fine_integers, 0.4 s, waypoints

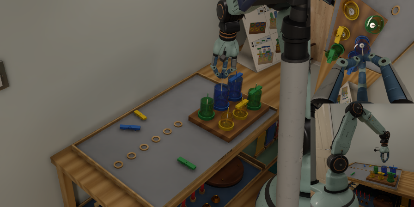R 389 -194 180, 0 0 -100, 100 -2 0, 0, tips 0 -6 146, 9 5 146, -5 3 146. Base. Camera -315 882 948, 57 -58 -58, -72 -70 -1
38908,-19397,17972,22445,21954,-19,0,0,-554,14626,945,542,14642,-497,297,14615,0,0,0

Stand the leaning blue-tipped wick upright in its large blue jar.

38796,-19599,16391,22431,21936,376,0,0,-271,14478,540,264,14440,-186,232,14479,-18,18,-1
